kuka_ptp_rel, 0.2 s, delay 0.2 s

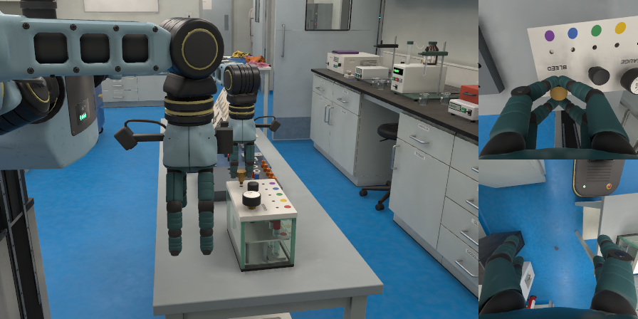R joints 22 109 -14 124 -70 88 117, 350 -384 279, 0 0 -100, 0 100 0, 112, tips 19 -66 131, 19 66 131, -19 66 131, -19 -66 131. L joints 88 33 -91 103 88 -88 160, 447 85 173, 0 0 -100, 0 -100 0, 0, tips 19 6 130, 19 -6 130, -19 -5 131, -19 7 131. Torso joints 728. Base. Camera 375 -918 540, 6 95 -32, 100 -7 0

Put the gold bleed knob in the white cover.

L: PTP_REL {A1 -0.40, A2 -0.02, A3 -0.23, A4 -0.08, A5 -0.42, A6 0.37, A7 -0.03}
